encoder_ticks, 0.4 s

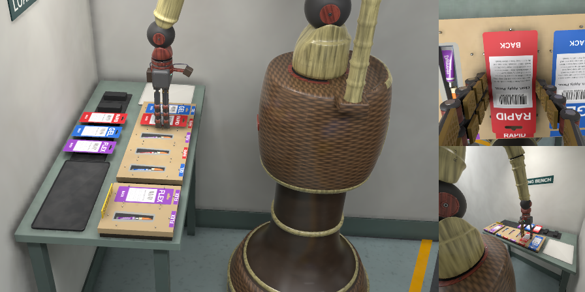R joints 3 22 39 101 -1 18 -1, 501 -29 52, 0 0 -100, -4 -100 0, 64. Torso joints 237. Camera 339 1397 871, -1 -84 -54, -100 -1 3
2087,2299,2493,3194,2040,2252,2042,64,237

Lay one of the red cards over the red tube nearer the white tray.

2087,2300,2493,3194,2039,2253,2043,72,237
